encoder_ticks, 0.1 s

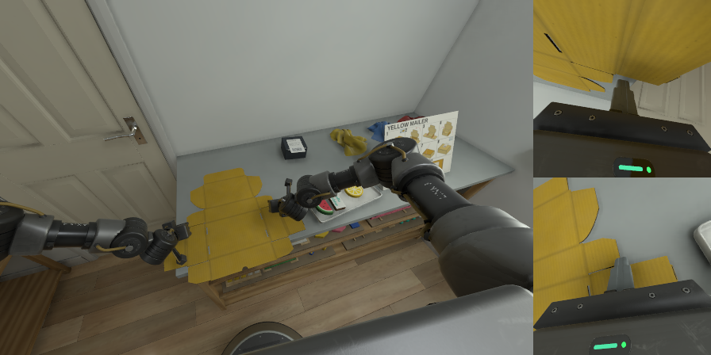R joints 76 25 -120 97 -26 -50 -38, 600 -153 843, 65 9 -75, 4 -100 -9, 0. L joints 77 35 -128 107 -17 -62 -37, 559 243 844, 70 3 -71, -11 99 -7, 0. Torso joints 817. Base. Head -11 46. Camera 130 -17 1513, 68 -13 -72, -19 -98 0
2910,2333,686,3146,1748,1474,1620,0,2923,2442,589,3263,1856,1348,1631,0,817,0,0,2048,1921,2574

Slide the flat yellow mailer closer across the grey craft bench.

2924,2345,753,3197,1612,1510,1745,0,2959,2504,478,3298,2206,1439,1314,0,817,0,0,2048,1921,2574
